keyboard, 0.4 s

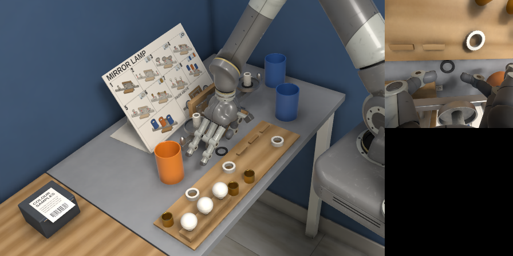R 12 904 1058, -11 99 -2, -66 -9 -74, 50, tips 0 -38 160, 30 125 157, 0 36 162, -30 122 159. Base. Camera 948, -6 62 78, 100 9 0

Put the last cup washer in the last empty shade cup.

> a3 f26 s2 i1 e3 x1
